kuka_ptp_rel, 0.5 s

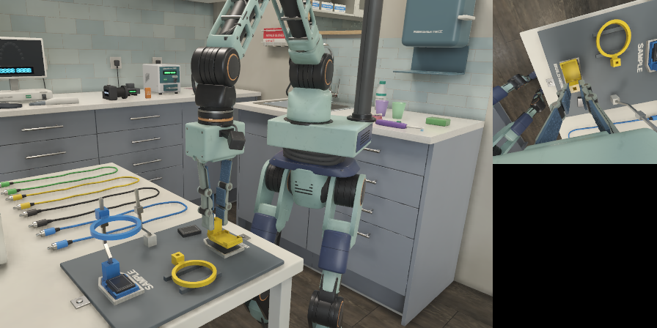R joints 0 43 3 91 -3 47 111, 578 20 58, 1 0 -100, 96 -28 1, 21. Torso joints 393. Camera 1163 403 367, -84 -46 -28, -48 88 2

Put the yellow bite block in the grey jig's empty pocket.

PTP_REL {A1 0.05, A2 0.03, A3 -0.41, A4 0.49, A5 0.55, A6 -0.63, A7 1.33}
GRIP(0.0)
